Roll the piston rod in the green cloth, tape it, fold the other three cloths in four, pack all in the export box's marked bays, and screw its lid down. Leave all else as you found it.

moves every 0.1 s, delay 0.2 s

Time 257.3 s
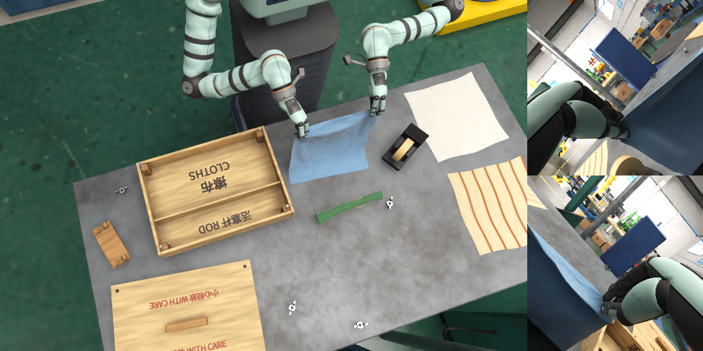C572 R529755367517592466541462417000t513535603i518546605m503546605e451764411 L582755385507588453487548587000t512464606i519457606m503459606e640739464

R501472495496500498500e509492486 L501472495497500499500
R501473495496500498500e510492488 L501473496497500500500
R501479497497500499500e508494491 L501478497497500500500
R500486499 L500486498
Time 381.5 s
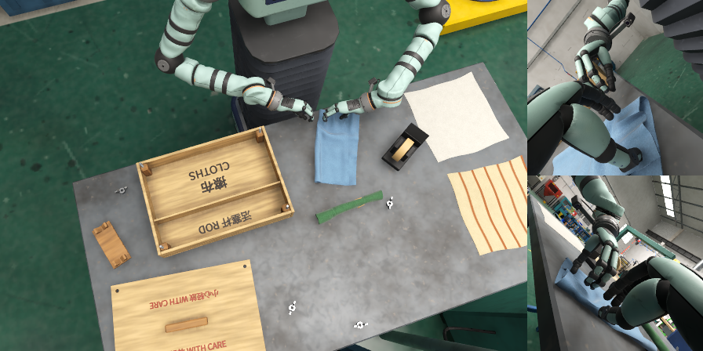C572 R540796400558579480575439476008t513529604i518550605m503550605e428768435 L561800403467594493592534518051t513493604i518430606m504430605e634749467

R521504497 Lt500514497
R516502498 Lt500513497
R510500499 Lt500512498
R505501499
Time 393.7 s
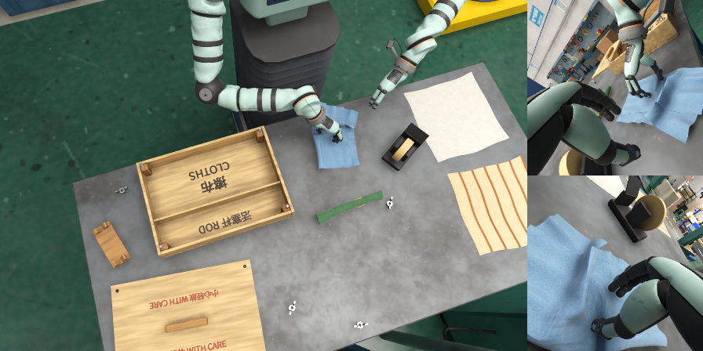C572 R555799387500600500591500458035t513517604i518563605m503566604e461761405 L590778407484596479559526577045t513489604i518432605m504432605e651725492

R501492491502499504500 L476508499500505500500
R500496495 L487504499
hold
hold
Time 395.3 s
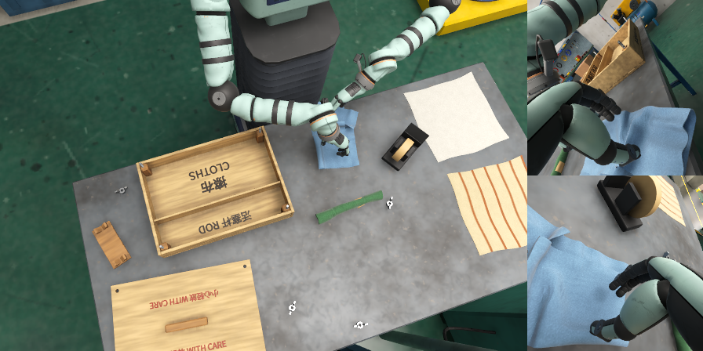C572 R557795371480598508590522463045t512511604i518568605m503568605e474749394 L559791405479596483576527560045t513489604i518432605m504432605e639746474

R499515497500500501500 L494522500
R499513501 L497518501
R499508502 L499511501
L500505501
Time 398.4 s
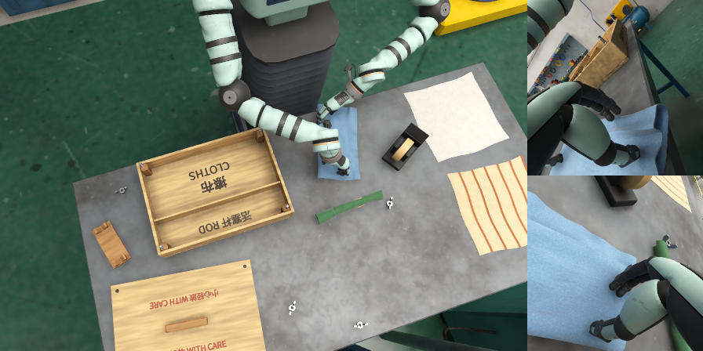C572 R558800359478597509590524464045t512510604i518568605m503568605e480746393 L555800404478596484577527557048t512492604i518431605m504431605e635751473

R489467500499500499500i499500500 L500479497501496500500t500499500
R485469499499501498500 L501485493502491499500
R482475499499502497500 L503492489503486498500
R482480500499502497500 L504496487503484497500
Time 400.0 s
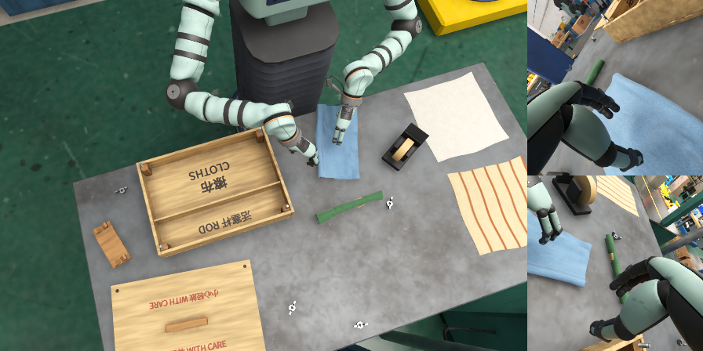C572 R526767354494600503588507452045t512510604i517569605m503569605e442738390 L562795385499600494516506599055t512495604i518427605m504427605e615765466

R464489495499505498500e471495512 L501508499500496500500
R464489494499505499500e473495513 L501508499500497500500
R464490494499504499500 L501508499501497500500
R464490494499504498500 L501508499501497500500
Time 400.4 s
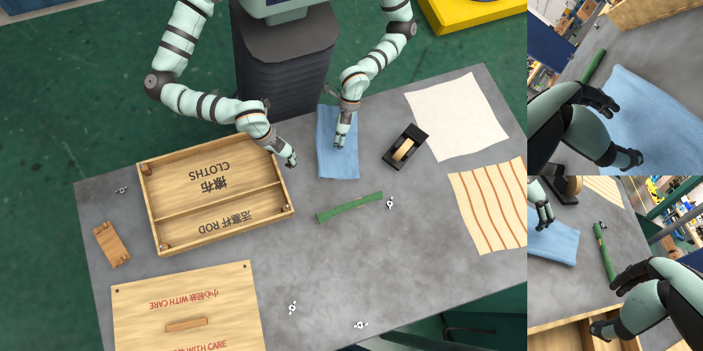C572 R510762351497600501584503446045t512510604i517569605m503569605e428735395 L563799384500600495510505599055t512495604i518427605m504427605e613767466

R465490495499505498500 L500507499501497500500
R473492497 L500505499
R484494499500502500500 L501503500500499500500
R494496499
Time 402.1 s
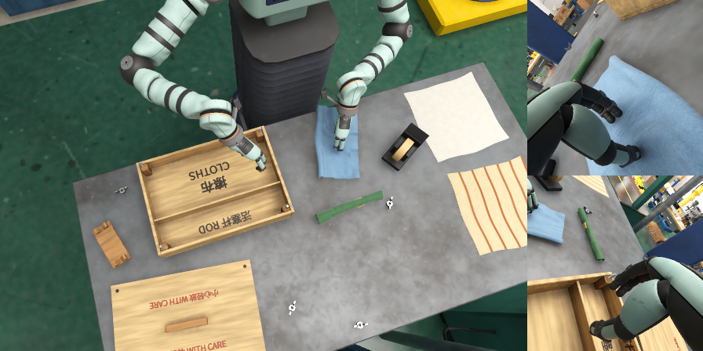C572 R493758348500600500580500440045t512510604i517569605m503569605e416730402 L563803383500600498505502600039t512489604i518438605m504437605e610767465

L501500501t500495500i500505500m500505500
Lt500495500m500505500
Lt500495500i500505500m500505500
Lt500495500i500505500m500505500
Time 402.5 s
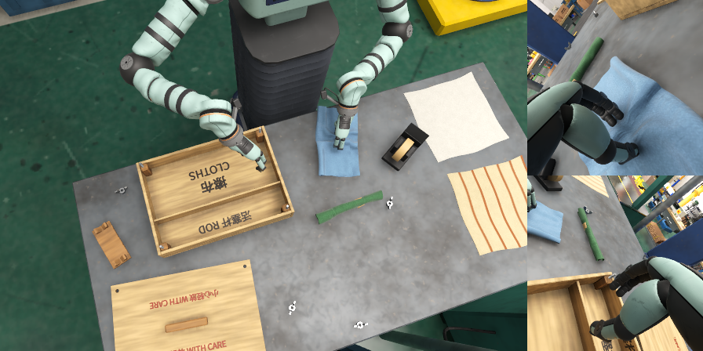C572 R493758348500600500580500440045t512510604i517569605m503569605e416730402 L563803383500600498505502600031t512486604i518443605m504442605e610767465

Lt500495500i500505500m500506500
Lt500495500i500505500m500506500
Lt500494500i500505500m500506500
Lt501494500i500506500m500506500
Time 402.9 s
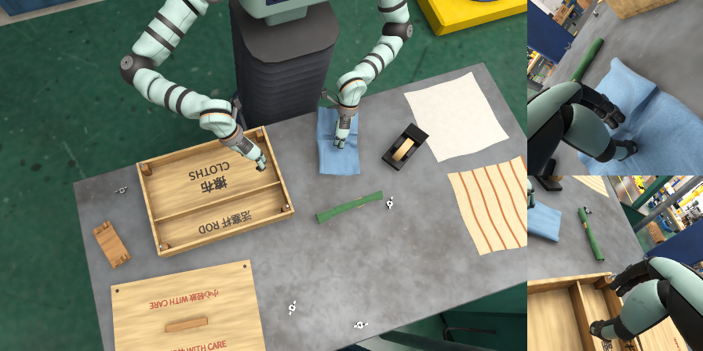C572 R493758348500600500580500440045t512510604i517569605m503569605e416730402 L563803383500600498505502600021t512482605i518449605m504449606e610767465

Lt501493500i500506500m500506500
Lt501493500i500506500m500506500
Lt500493499i500507499m500506499
Lt500493499i500507498m500506499
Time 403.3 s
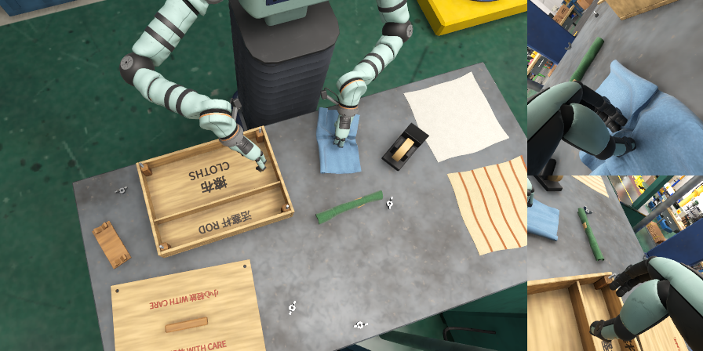C572 R493758348500600500580500440045t512510604i517569605m503569605e416730402 L563803383500600498505502600010t512477605i518454606m504455606e610767465

Lt500493499i500506498m500505499
Lt500494500
Lt501494499m500502499
Lt501490497i499505498m500504498
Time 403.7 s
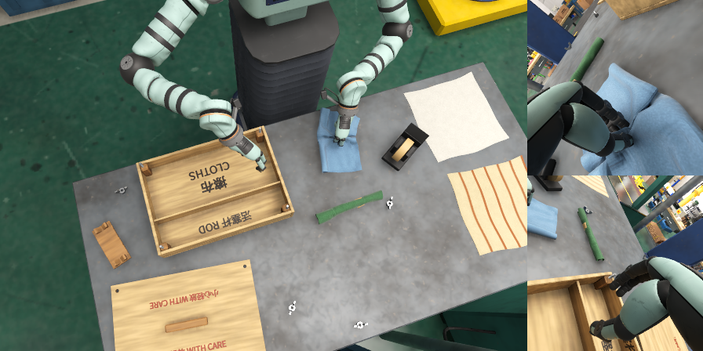C572 R493758348500600500580500440045t512510604i517569605m503569605e416730402 L563803383500600498505502600003t512475605i518459605m503459606e610767465

Lt501487496i499507497m500505497
hold
hold
Lm501504498
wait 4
L500498501
L500495501
L500491501500499500500
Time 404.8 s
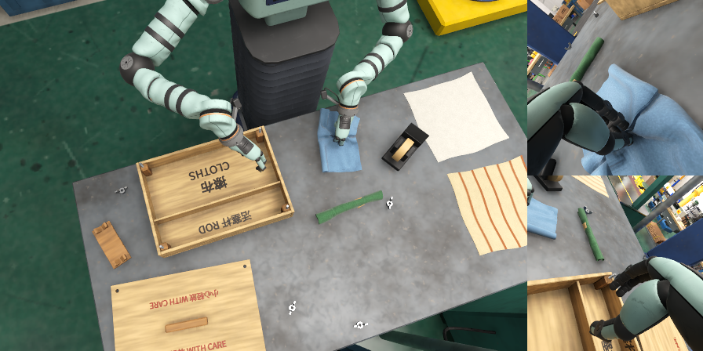C572 R493758348500600500580500440045t512510604i517569605m503569605e416730402 L563803383500600498505502600000t513473605i518461604m503460605e610767465

L501488501
L501487502
L500487502499499500500
L500487501
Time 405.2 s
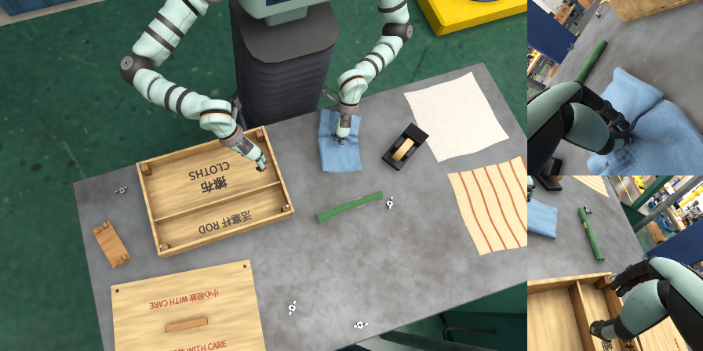C572 R493758348500600500580500440045t512510604i517569605m503569605e416730402 L563799383500600498504502600000t513473605i518461604m503461605e610767465

L501487501500499500500
L501487501
L500487501500499500500
L500490501
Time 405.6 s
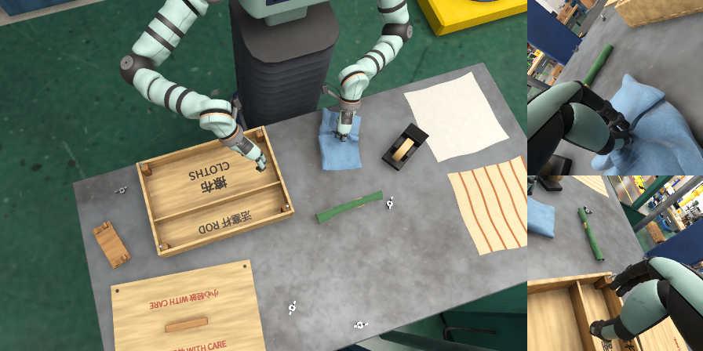C572 R493758348500600500580500440045t512510604i517569605m503569605e416730402 L563793383500600498502502600000t513473605i518461604m503461605e610767464

L501494501
hold
hold
hold
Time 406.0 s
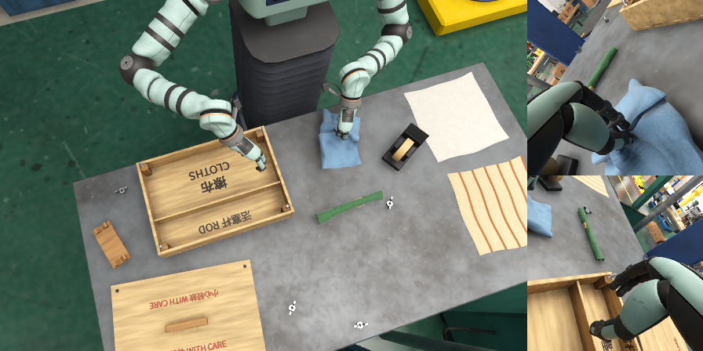C572 R493758348500600500580500440045t512510604i517569605m503569605e416730402 L563791383500600498502502600000t513473605i518461604m503461605e609767463

hold
hold
L501499502
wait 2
L501498501
hold
L501499501
L501502501
L501505502
L500509502
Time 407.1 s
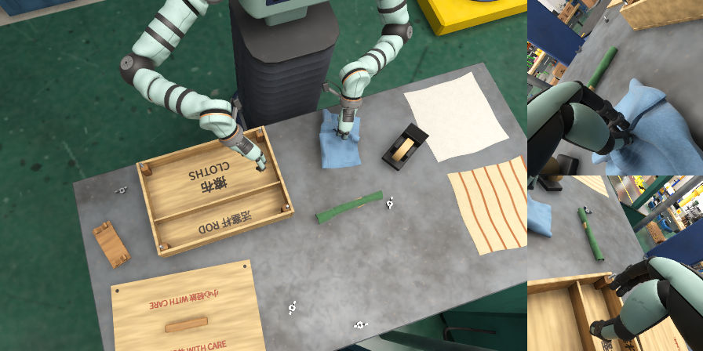C572 R493758348500600500580500440045t512510604i517569605m503569605e416730402 L564792383500600498502502600000t513473605i518461604m503461605e610767463

L500512501499501500500
L501513501
L501513501500501500500
L501513501500502500500
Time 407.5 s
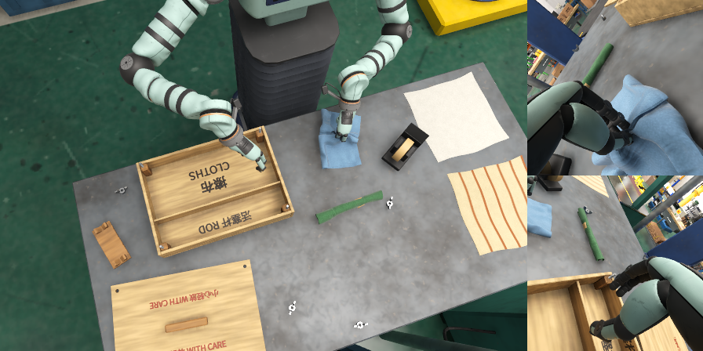C572 R493758348500600500580500440045t512510604i517569605m503569605e416730402 L564797383500600497503503600000t513473605i518461604m503461605e610768465

L500512501
L500509501499501500500
L500505502
L501502502
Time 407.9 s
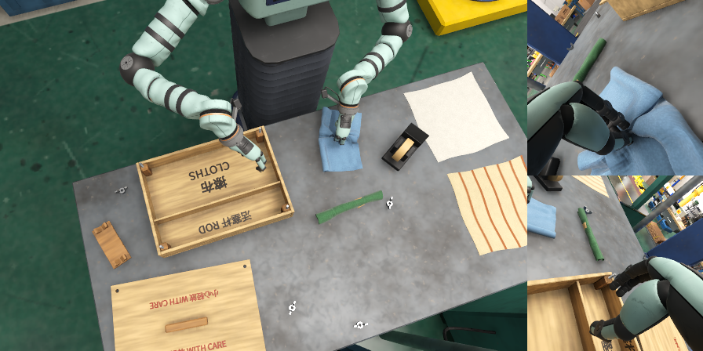C572 R493758348500600500580500440045t512510604i517569605m503569605e416730402 L563803383500600497505503600000t513473605i518461604m503461605e610768466

hold
hold
L501501502t501489497
L501501504t500497499i499495501m500494501
L501501505t500513501i500477503m500480502
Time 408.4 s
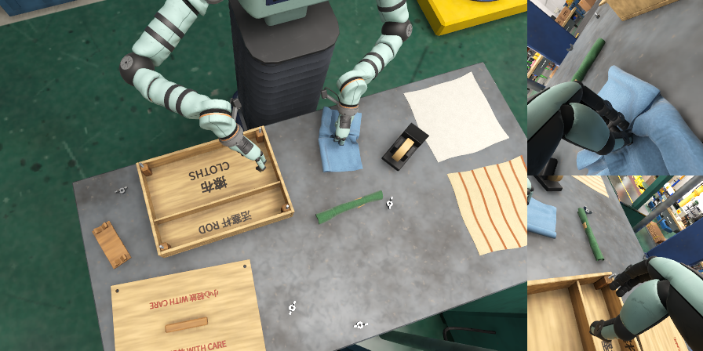C572 R493758348500600500580500440045t512510604i517569605m503569605e416730402 L564803383500600497505503600000t513473605i518461604m503461605e610768467

L501501505t500524500i500466502m500465501
L501500504t500528500i499470500m500469500
L501501504t500526498i499472496m501476497
L501501504t500521497m501481495
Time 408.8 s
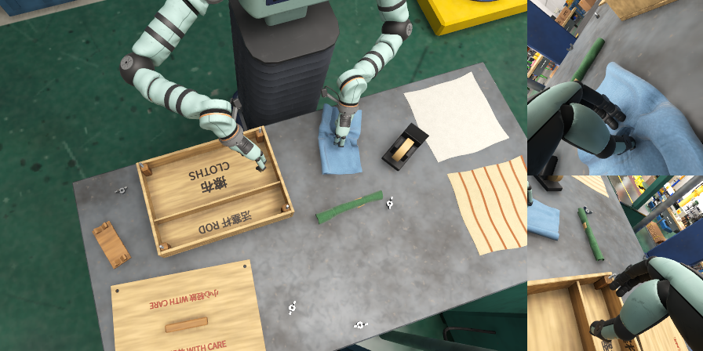C572 R493758348500600500580500440045t512510604i517569605m503569605e416730402 L564803385500600497505503600042t513487605i518433607m503433607e611768468

L501501505t501515497i500494499m500493499
L501500505i500502501m500500501
L501499505t501501500i500507502m499503502
L500499504t500488502i500509501m500504501
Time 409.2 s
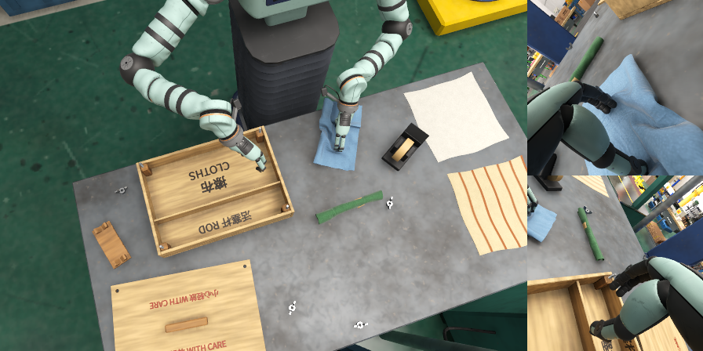C572 R493758348500600500580500440045t512510604i517569605m503569605e416730402 L564803386500600497505503600074t513508602i517421605m504420605e611769469

L500499504t500479502i500512500m500505500
L501499504t500476502i500512500m500506500
L501500504m500506500
L501501503t500489500i500505500m500506500
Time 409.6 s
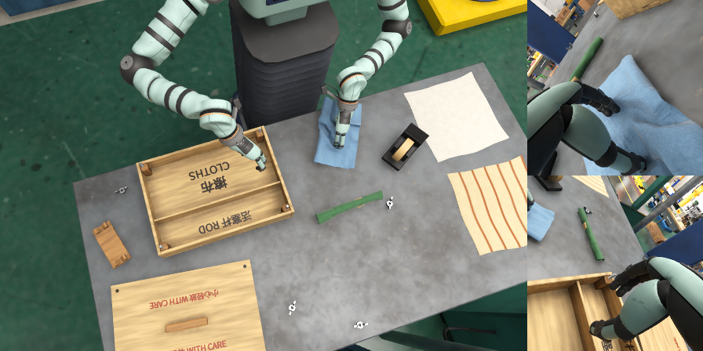C572 R493758348500600500580500440045t512510604i517569605m503569605e416730402 L564803388500600497505503600053t513494605i517432605m504425605e611769470

L501501503i500503499m500506500
L501501503499500500500t501497499i500503499m500505500
L501501503m500505500
L501501504
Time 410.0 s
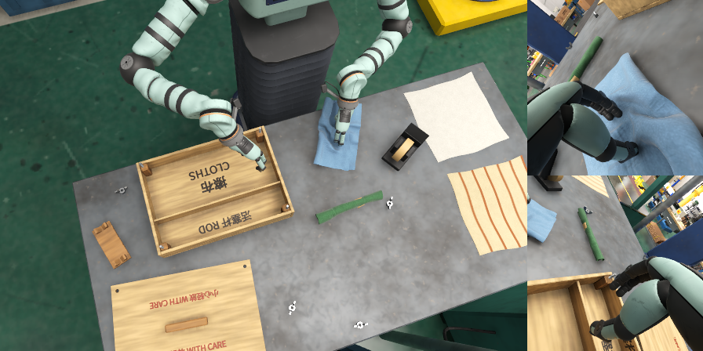C572 R493758348500600500580500440045t512510604i517569605m503569605e416730402 L564803389500600497505503600037t513485605i517438605m504432605e611769471

L501500504t500501500
L501500504t500501500m500502500
L500500504i500501501
L500500504
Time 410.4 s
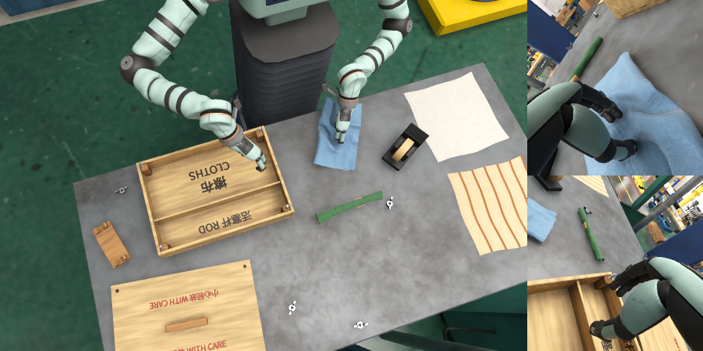C572 R493758348500600500580500440045t512510604i517569605m503569605e416730402 L564803390500600497505503600033t513483604i517439605m504435605e612769472

hold
Lm500501500
Li500501500
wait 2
L500500502
L500500504500499500500e502499501
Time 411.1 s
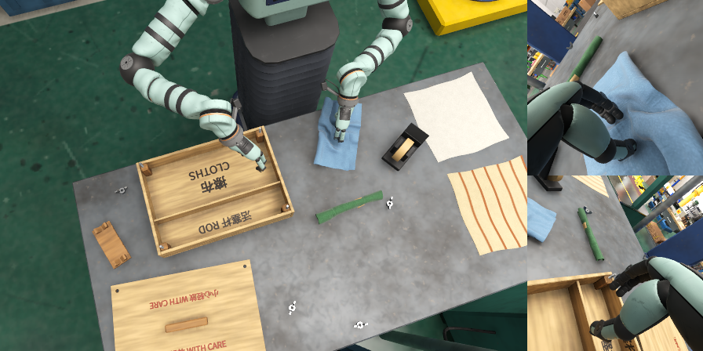C572 R493758348500600500580500440045t512510604i517569605m503569605e416730402 L564803390500600497505503600031t513482604i517440605m504437605e612769473

L500500506500498500500
L500500507499498500500t500502501
L499500507499498500500
L499500508500497500500
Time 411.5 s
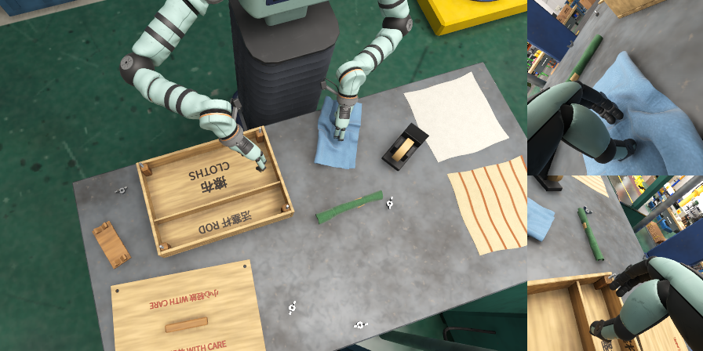C572 R493758348500600500580500440045t512510604i517569605m503569605e416730402 L564803392500600496503504600031t513482604i517440605m504437605e612770474

L499500508500497500500t500502501i501501500m500501500
L499500507500498500500
L500500506500498500500
L500500504t500501500i500501500m500501500
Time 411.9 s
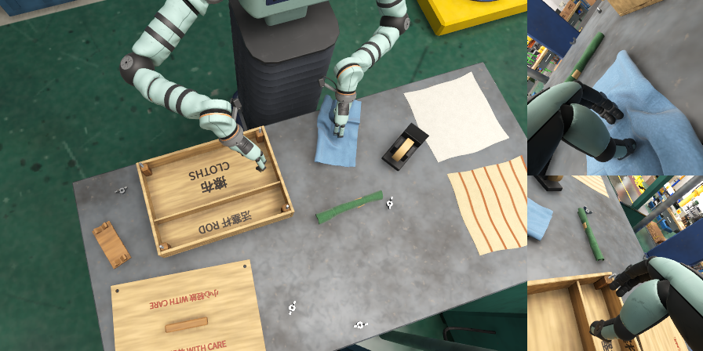C572 R493758348500600500580500440045t512510604i517569605m503569605e416730402 L563803395501600496499504600029t512481604i518441605m504437605e610771477

Li500502500m500501500
hold
Lm500501500
hold
hold
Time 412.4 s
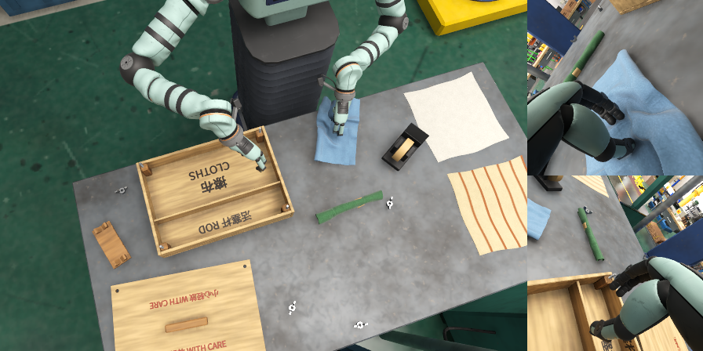C572 R493758348500600500580500440045t512510604i517569605m503569605e416730402 L563803396501600497498503600027t512481604i518443605m504439605e610771477

L501495501499500501500
L501489502498500501500
L500482502497501500500
L501477502496502500500t500505500i500492500m500496500
L504476505494502500500t500510500i500486500m500490500
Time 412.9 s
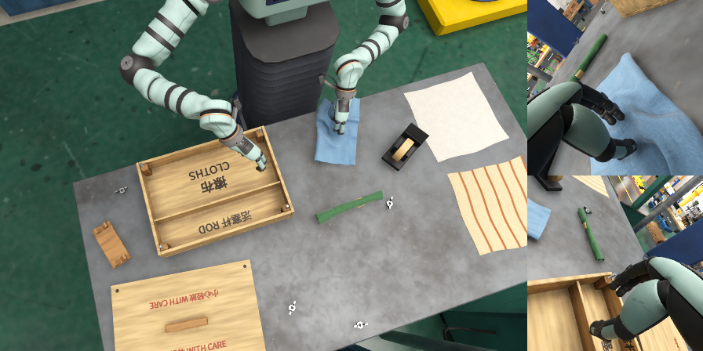C572 R493758348500600500580500440045t512510604i517569605m503569605e416730402 L563799396500600494499506600028t512482604i518443605m504439605e610771478

L509478508492503500500t500515500i500482500m500485500
L513481510491504500500t500513500i500486500m500487500
L513483511491504501500e524489516
L511487509493503500500
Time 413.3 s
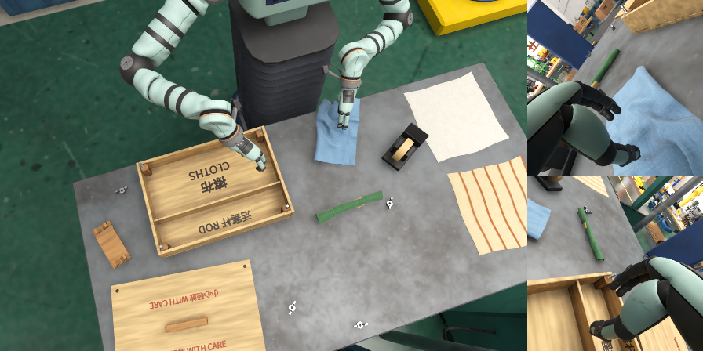C572 R493758348500600500580500440045t512510604i517569605m503569605e416730402 L566790398500599483503517599056t512494604i518426606m504426605e616769482

L507492507496502500500
L503495504498501500500
hold
hold
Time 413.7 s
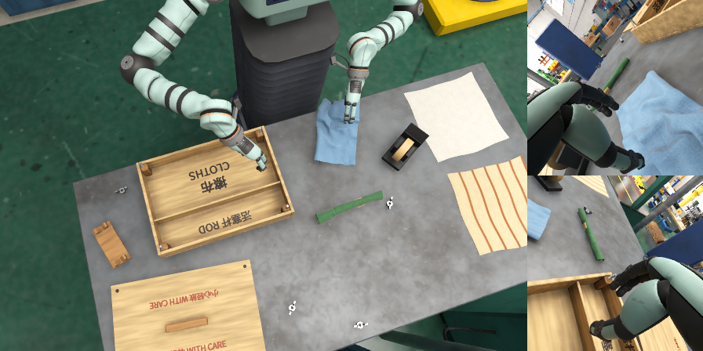C572 R494758348500600500580500440045t512510604i517569605m503569605e416730402 L569786401499597476507524597063t512498604i518423606m504423605e621766487

hold
B499500500
L500499501 B491496500
B478489500
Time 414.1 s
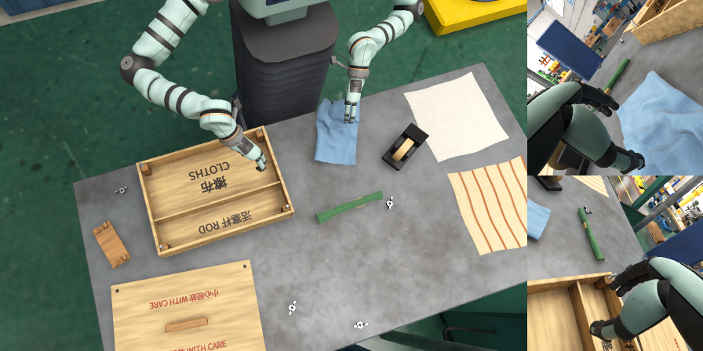C572 R493758348500600500580500440045t512510604i517569605m503569605e416730402 L569786401499597476507524597063t512498604i518423606m504423605e621766487

L497497504 B466484500
R493496507499500499500 B460482499
B463483499
B473487500
